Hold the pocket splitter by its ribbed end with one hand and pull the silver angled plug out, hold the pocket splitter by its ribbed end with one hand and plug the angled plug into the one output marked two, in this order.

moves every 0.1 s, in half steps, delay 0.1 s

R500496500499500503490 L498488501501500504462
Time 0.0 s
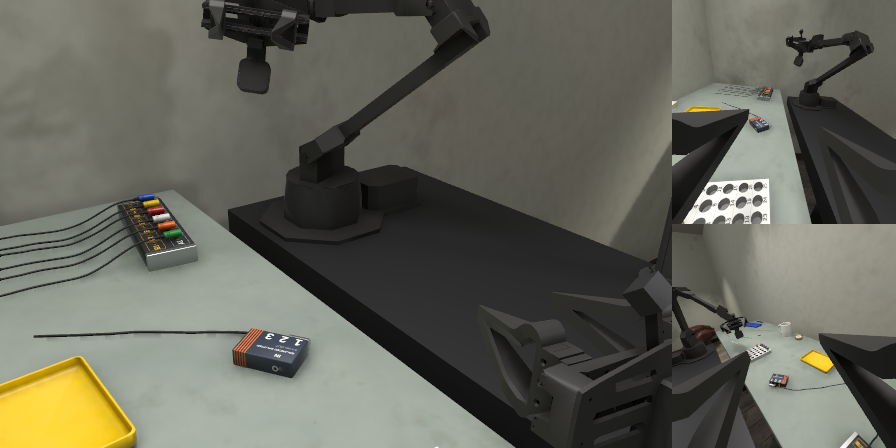C524 R467523453501508400400493498066 L525554339451508587587512548066

R499498498499494498500 L497490503494504506500
R498502494497486491500 L495494510483510512500
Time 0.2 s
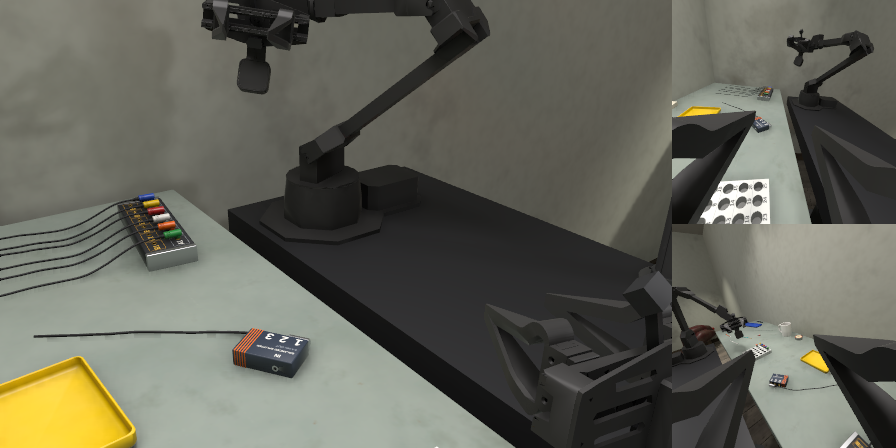C524 R467523453501508400400493498056 L525554339451508587587512548039

R503512484496466476500 L488500526463524526500
R507524472494444458500 L481504543438540541500
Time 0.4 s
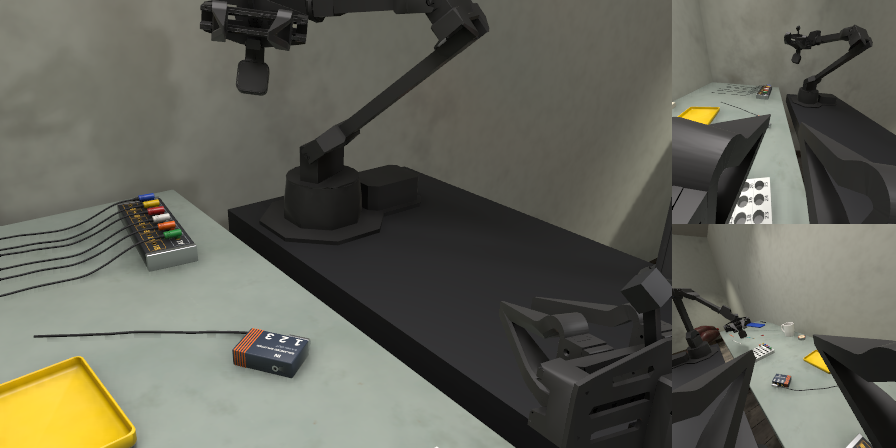C524 R467524452506507400400495494056 L525554340454511588588516544028

R513542453500428447500 L477510555419554554500
R513558436510422444500 L474510558412560563500
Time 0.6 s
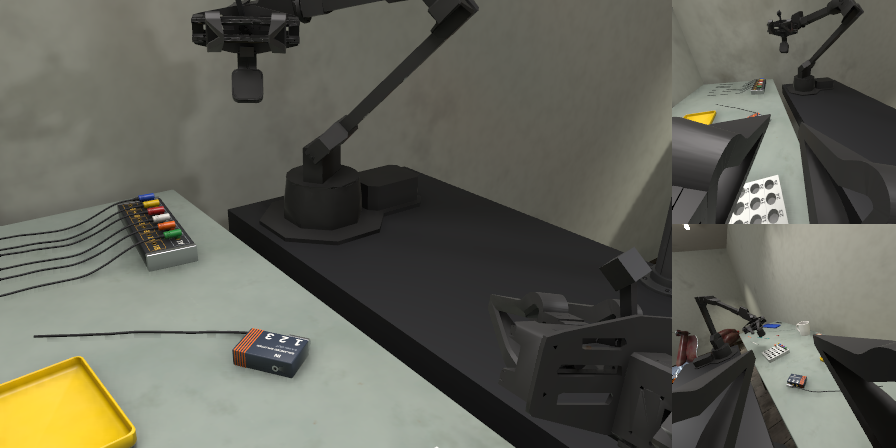C524 R468526450522503403403507478056 L524555343462522590590532530028

R514570425520424455500 L471510557410564568500
R512574419527432469500 L470510553410564570500
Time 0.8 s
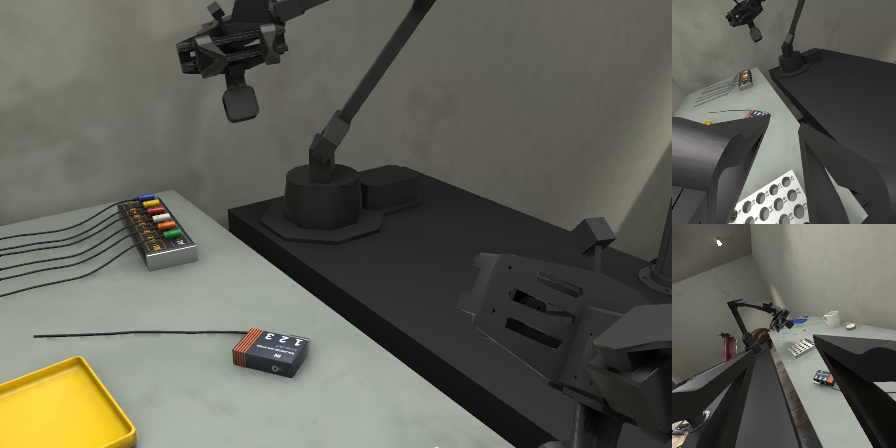C524 R469531445544500410413524458056 L522557348472539588586551504028

R511578418529440486500 L469510551411566572500
R510582414529446498500 L469510551413566573500
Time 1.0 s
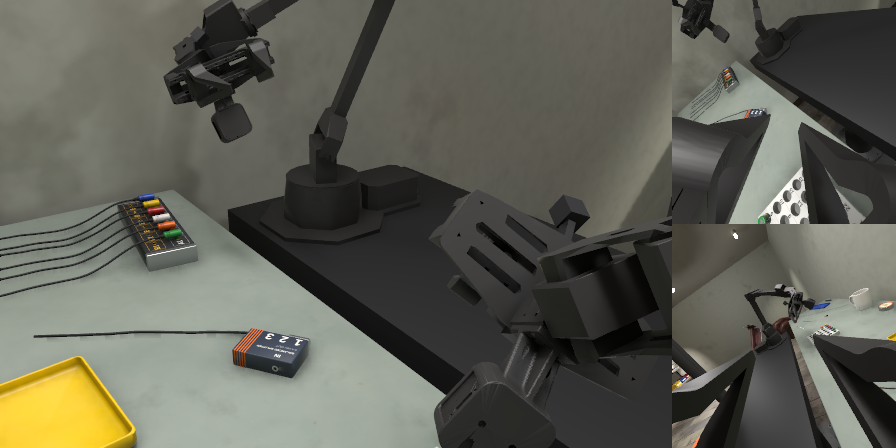C524 R470537439560502420425535444056 L520559352479556580574563475028

R510586414527452510500 L467508552414566575500
R510588416524456519500 L466506552417568576500
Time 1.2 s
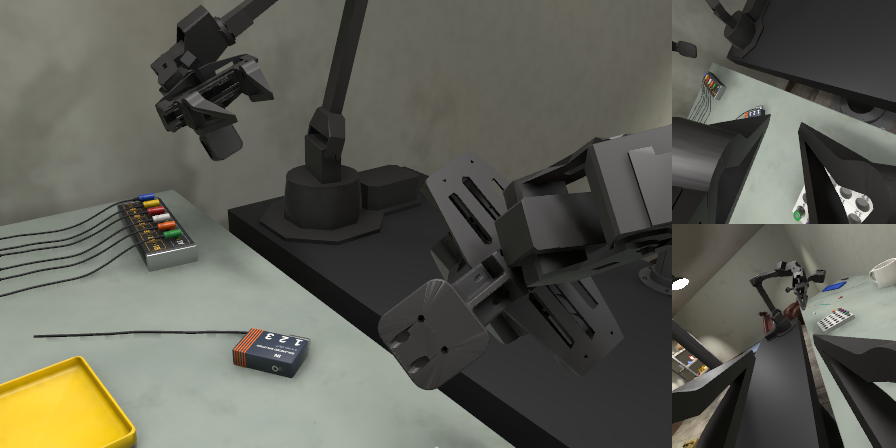C524 R471544433572507431434541437056 L519561356481571568554565447028

R509588416520460527500 L462502554417568576500
R507586419516462534500 L460500554419570575500
